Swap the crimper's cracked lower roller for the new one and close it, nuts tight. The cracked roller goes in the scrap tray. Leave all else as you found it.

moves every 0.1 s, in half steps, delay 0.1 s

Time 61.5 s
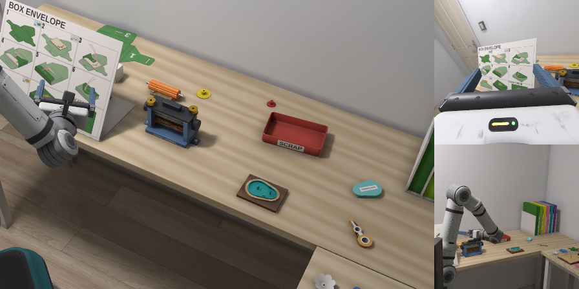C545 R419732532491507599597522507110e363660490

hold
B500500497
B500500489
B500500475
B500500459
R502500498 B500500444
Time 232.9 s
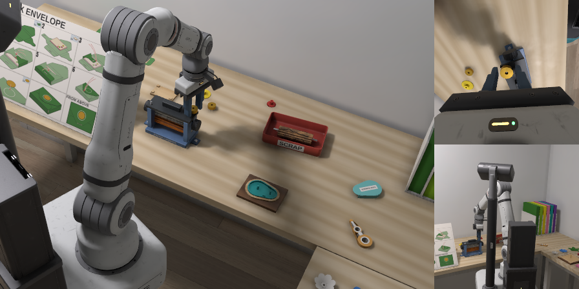C545 R499775561500600500440500420035e466664492

R500500498500386500500
R500500500502386500500
R500498500502386500500
R500498500502390500500
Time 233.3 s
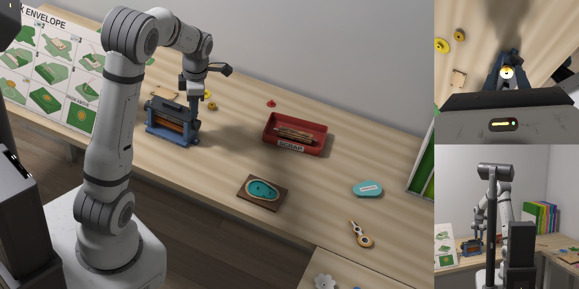C545 R499775561500600500517500401035e466664492

R500500500500424498500
R500500500500466500500
R500500500500492500500
hold
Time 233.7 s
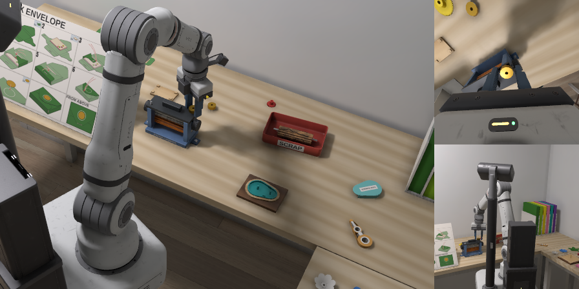C545 R499775561500600500558500418035e466664492

R500500500500500500478
hold
hold
hold
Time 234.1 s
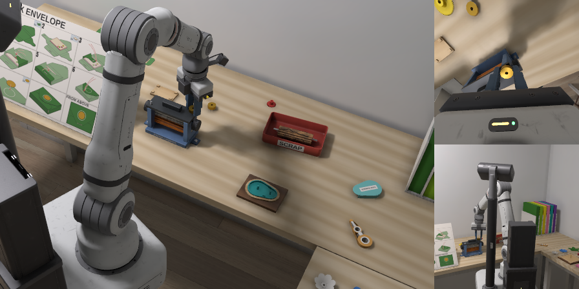C545 R499775561500600500558500419026e466664492

R500500500500504500500
R500500500500538500500
R500500500500582500500
R500500500500608500500
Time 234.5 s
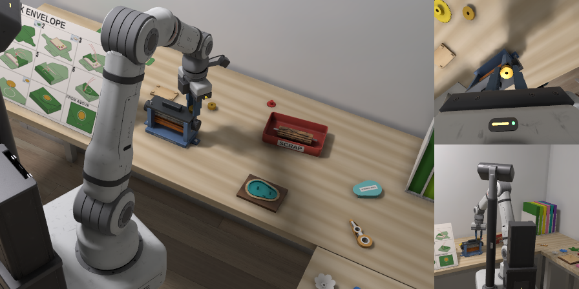C545 R499775561500600500543500410025e466664492

R500500500500616500500
R500500500498616500500
R500500500498616500500
R500498500498618500500
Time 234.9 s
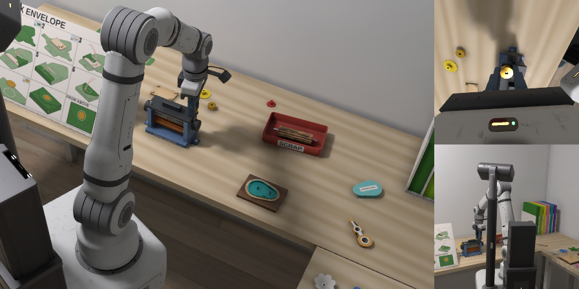C545 R499775561500600500463500407025e466664492

R500498500500618500500
R500498500500616502500
R500498500500616502500
R500498500500616500500
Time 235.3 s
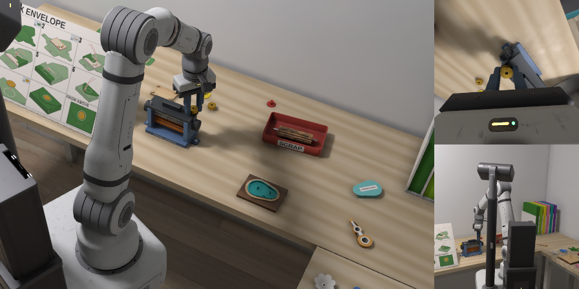C545 R499775561500600500406500465025e466664492

R500498500500618500500
R500498500500618502500
R500498500500616502500
R500498500500616502500
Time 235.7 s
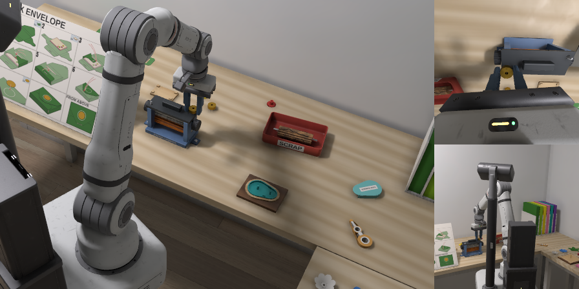C545 R499775561500600500411500546025e466664492

R500498500500616502500
R500498500500618500500
R500498500500618500500
R500498500500616500500
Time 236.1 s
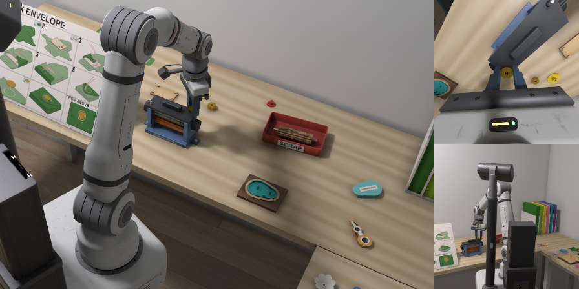C545 R499775561500600500474500597025e466664492

R500498500500616502500
R500498500500616502500
R500498500500614500500
R500498500498582500500
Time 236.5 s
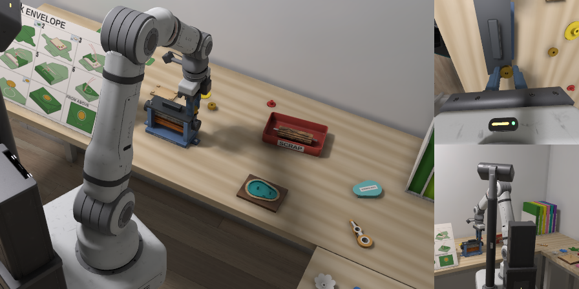C545 R499775561500600500552500585026e466664492

R500498500500538500500
hold
hold
R500500500500526500500
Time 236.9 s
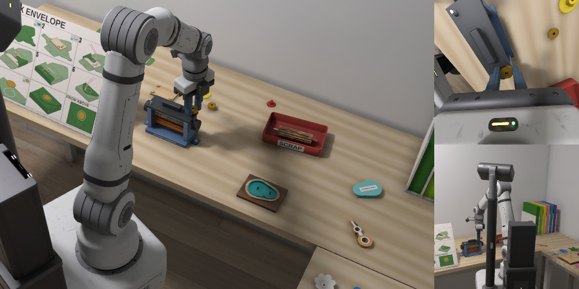C545 R499775561500600500573500568025e466664492

R500500500500550500500
R500500500500540500500
hold
R500500500500506500500
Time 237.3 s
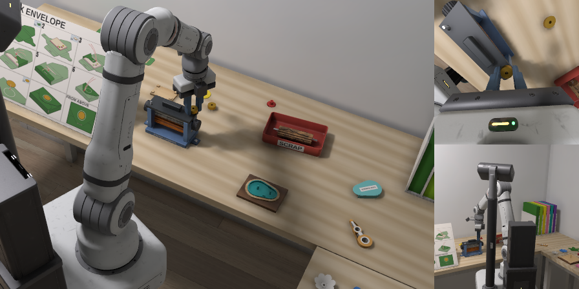C545 R499775561500600500586500550024e466664492

hold
hold
R500500500500504500511
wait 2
R500500500500502500500
